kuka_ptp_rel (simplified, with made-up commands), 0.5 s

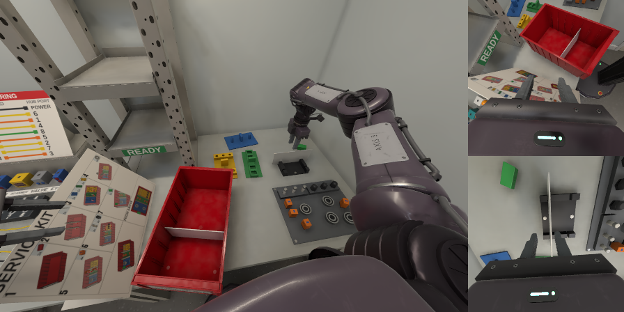R joints 102 45 -135 39 -71 33 10, 555 -554 126, 0 0 -100, -97 24 0, 35. L joints 97 90 -77 121 -72 33 -138, 422 259 309, 22 -60 -77, -97 -7 -23, 50. Torso joints 790. Base. Head -24 45. Camera 130 -34 647, 64 -29 -71, -41 -91 0

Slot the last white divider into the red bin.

R: PTP_REL {A1 -7.00, A2 2.77, A3 6.01, A4 1.03, A5 3.66, A6 -5.13, A7 1.55}
L: PTP_REL {A1 0.06, A2 -0.10, A3 0.05, A4 -0.16, A5 -0.13, A6 0.07, A7 -0.04}
SET_torso({t1 -0.9})
